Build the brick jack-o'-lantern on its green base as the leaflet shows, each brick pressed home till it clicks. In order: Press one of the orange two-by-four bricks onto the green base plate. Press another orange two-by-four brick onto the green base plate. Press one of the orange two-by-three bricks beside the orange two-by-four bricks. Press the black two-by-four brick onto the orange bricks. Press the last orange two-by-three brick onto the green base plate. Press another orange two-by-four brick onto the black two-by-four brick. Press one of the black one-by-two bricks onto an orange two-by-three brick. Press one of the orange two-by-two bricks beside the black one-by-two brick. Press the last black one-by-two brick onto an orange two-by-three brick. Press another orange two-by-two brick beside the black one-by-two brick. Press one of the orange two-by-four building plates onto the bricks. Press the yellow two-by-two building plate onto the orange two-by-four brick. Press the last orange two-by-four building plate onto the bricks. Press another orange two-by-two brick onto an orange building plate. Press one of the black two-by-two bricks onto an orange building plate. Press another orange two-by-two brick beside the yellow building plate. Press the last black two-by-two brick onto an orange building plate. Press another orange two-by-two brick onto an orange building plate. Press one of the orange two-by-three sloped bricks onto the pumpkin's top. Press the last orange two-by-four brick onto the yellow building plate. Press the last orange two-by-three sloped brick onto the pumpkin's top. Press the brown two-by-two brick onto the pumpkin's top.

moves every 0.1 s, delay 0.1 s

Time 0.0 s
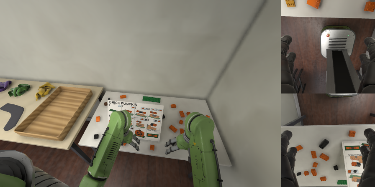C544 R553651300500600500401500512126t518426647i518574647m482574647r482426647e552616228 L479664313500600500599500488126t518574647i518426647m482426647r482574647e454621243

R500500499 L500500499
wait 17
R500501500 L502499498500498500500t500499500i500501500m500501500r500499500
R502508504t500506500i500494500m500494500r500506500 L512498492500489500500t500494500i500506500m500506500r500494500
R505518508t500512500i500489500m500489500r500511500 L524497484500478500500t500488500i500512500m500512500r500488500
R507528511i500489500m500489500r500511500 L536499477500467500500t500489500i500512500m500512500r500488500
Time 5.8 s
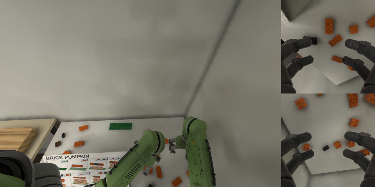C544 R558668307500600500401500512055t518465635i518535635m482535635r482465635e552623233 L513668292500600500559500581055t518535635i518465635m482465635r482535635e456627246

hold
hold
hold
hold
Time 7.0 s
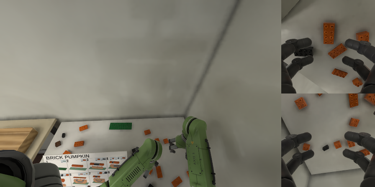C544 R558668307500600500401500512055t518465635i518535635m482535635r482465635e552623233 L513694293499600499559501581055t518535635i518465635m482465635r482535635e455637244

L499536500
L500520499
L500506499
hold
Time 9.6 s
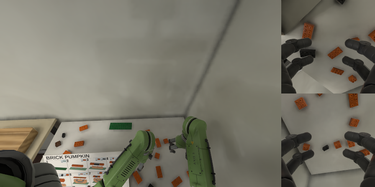C544 R558668307500600500401500512055t518465635i518535635m482535635r482465635e552623233 L505679299500600500560500580055t518536635i518464635m482464635r482536635e454634243

L507480489502533501500i500495509m500495509r500505509
L507477487501541501500i500497505m500497505r500503505
L505476486501544501500
L502476487502544501500
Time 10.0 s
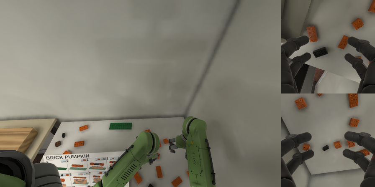C544 R558668307500600500401500512055t518465635i518535635m482535635r482465635e552623233 L508671294499600503592499540070t518542646i518457646m482457646r482543646e453629243

L499476489502543501500
L496476489501543500500t500502500e492487494
L493477490501544500500e491494493
L491478491502544500500e491498493
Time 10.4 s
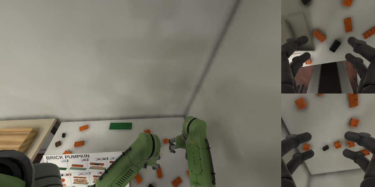C544 R558668307500600500401500512055t518465635i518535635m482535635r482465635e552623233 L508661290502600506597500477071t518543646i518456647m482456647r482544646e450622241

L487477491502547499500e490496491
L485481492501545499500e489495489
L489503495500530500500
L496528498
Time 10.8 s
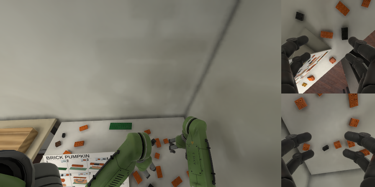C544 R558668308500600500401500512055t518465635i518535635m482535635r482465635e552623233 L503653286507600506564500423072t518544646i518456647m482456647r482544646e445620236

L499543500
L500547500
L500547499
L500547499
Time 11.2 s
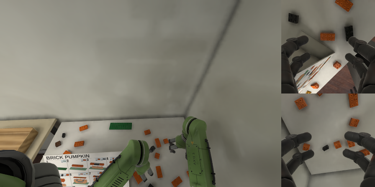C544 R558668307500600500401500512055t518465635i518535635m482535635r482465635e552623233 L502671286506600505561500421072t518544646i518456647m482456647r482544646e443629234

L499547499
L499547499501500499500
L500547499
L500546500
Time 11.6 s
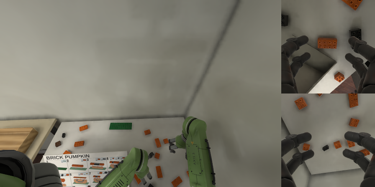C544 R558668308500600500401500512055t518465635i518535635m482535635r482465635e552623233 L502691286506600505561500421072t518544646i518456647m482456647r482544646e441636232

L499539500
L499530499
L499517499
hold
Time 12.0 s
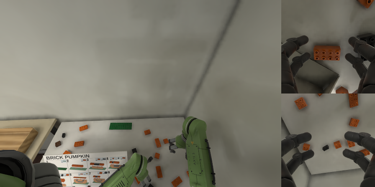C544 R558668307500600500401500512055t518465635i518535635m482535635r482465635e552623233 L502706286507600505561500421072t518544646i518456647m482456647r482544646e440640232

hold
hold
L499506500
L498512500500501500500
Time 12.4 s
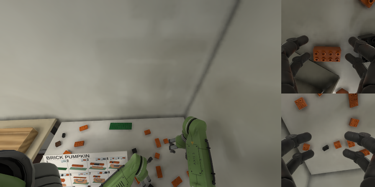C544 R558668308500600500401500512055t518465635i518535635m482535635r482465635e552623233 L502707286507600506561500421072t518544646i518456647m482456647r482544646e440640232

L499514500
L499513500
L500510500
L500506499
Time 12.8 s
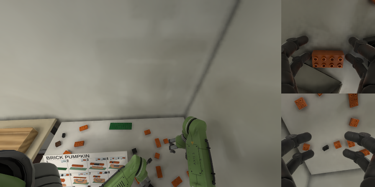C544 R558668308500600500401500512055t518465635i518535635m482535635r482465635e552623233 L501713286507600505560500420072t518544646i518456647m482456647r482544646e440641232

hold
L499504499
Lr500501501
hold
Lt500497496i500503496m500503496r500498496
Lt500494493i500505493m500506493r500495493
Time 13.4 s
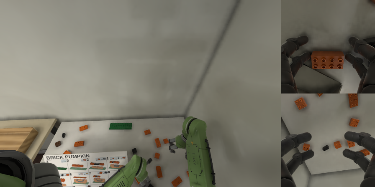C544 R558668308500600500401500512055t518465635i518535635m482535635r482465635e552623233 L502713287507600505560500420072t518544646i518456646m482456646r482543646e441641232

hold
Lt500495493i500504493m500505493r500495493
Lt500497495i500504493m500500499r500500499
Li500504494m500499501r500501501
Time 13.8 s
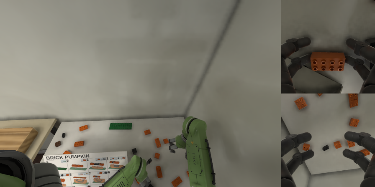C544 R558668307500600500401500512055t518465635i518535635m482535635r482465635e552623233 L501714286507600505560500420058t518537638i518463638m482461638r482539638e440641232

Lt500499498
Lt500498498
Lt500497502i500506499m500510497r500490497
Lt500502503i500499500m500503497r500497497
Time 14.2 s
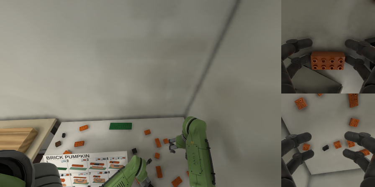C544 R558668308500600500401500512055t518465635i518535635m482535635r482465635e552623233 L501714286507600505560500420052t518535634i518466633m482460640r482540640e440641232

Lt500500499i500500499m500502499r500498499
Lt500495499i500507498m500512499r500488499
Lt500487496i500517494m500522496r500478496
Lt500486497i500520493m500526494r500474494
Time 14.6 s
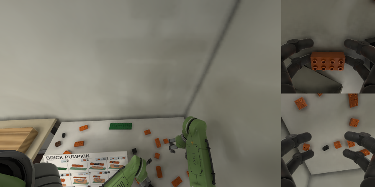C544 R558668308500600500401500512055t518465635i518535635m482535635r482465635e552623233 L501714286507600505560500420045t518532635i518471632m482462639r482538639e440641232

Lt500492498i500511496m500523494r500477494
Lt500510500i500485504m500503493r500497493
L500499500i500481506m500504492r500496492
L500497500m500504491r500496491
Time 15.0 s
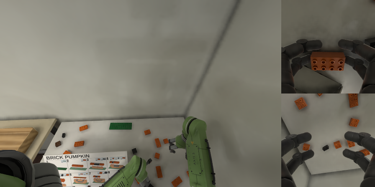C544 R558668308500600500401500512055t518465635i518535635m482535635r482465635e552623233 L501714286507600505560500420034t518527633i518478630m482462637r482537636e440641232

L502495501m500506494r500494494
L514496509
L526499517m500507498r500493498
L532500522m500508499r500492499
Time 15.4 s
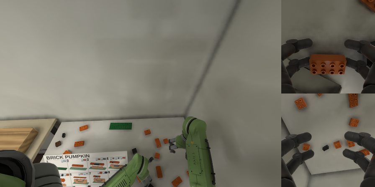C544 R558668308500600500401500512055t518465635i518535635m482535635r482465635e553623233 L506713289507600506560500420052t518534633i518466633m482462630r482538630e442642234

L529500521m500509500r500492500
L518501513r500491500
L506503504m500510500r500490500
L500502499m500510500r500489500
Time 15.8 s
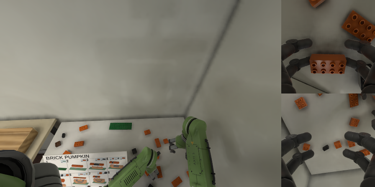C544 R557668307500600500401500512055t518465635i518535635m482535635r482465635e552623232 L515714296506600505560500420052t518534633i518466633m482463632r482538632e452643242

Lm500511500r500489500
Lm500512499r500488500
Lr500488499
Lm500513498r500487498
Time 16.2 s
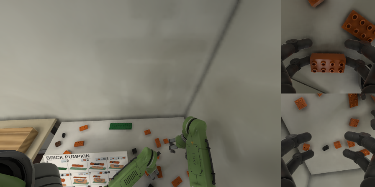C544 R558668308500600500401500512055t518465635i518535635m482535635r482465635e553623233 L515714296507600505560500420052t518534633i518466633m482463634r482537634e453644243

hold
Lt500503505i500494508m500509506r500491506
Lt500511513i500490513m500505514r500495514
Li500491512m500504514r500496514
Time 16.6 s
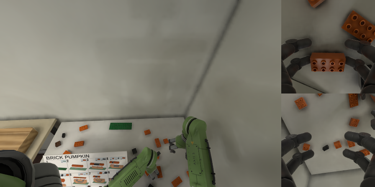C544 R558668307500600500401500512055t518465635i518535635m482535635r482465635e552623233 L515714296507600505560500420057t518536636i518463637m482462638r482538638e452644243

Li500495507m500503511r500498510
L499502499m500502506r500500506
Lm500500503r500501503
L499505499m500499501r500503501
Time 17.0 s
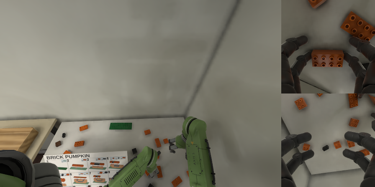C544 R558668308500600500401500512055t518465635i518535635m482535635r482465635e553623233 L515712297507600505560500420074t518545647i518455647m482461651r482537650e453643243

Lm500498499r500504500
L498500499m500497498r500506499
L498489499m500496498r500507498
L499482499500493500500m500496497r500506497
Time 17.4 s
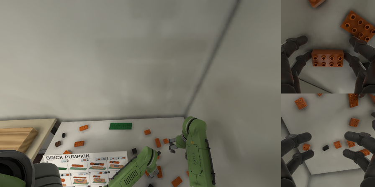C544 R558668307500600500401500512055t518465635i518535635m482535635r482465635e552623233 L515712296507600505560500420074t518545646i518455647m482459650r482541650e453643243

L498487498500479501500m500496497r500503497
L496495496499468501500
L496498496499464501500
L495498496498462501500
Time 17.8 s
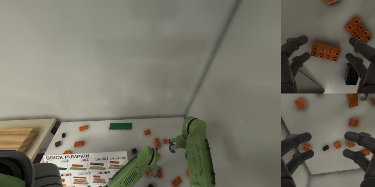C544 R558668308500600500401500512055t518465635i518535635m482535635r482465635e552623233 L514707295504600506583500444074t518545646i518455647m482456647r482545647e452643242

L495498497498461501500
L496499496498461501500
L496499496498462500500
L495499496498462500500
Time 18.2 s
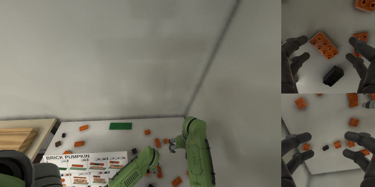C544 R558668307500600500401500512055t518465635i518535635m482535635r482465635e552623233 L512706294500600504600500498074t518545646i518455647m482455646r482545647e452643242

L495499496498462500500
L496500497498465499500
L496500497499471499500
L497500498499480500500
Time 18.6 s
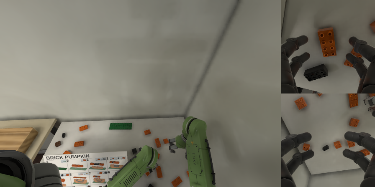C544 R558668307500600500401500512055t518465635i518535635m482535635r482465635e552623233 L510706292500600501587500549074t518545646i518455647m482455646r482545647e452644242

L499500498499490500500
hold
hold
L499500500t500497498i500502498m500502498r500498498
L499500500501501500500t500495495i500505495m500505495r500495495
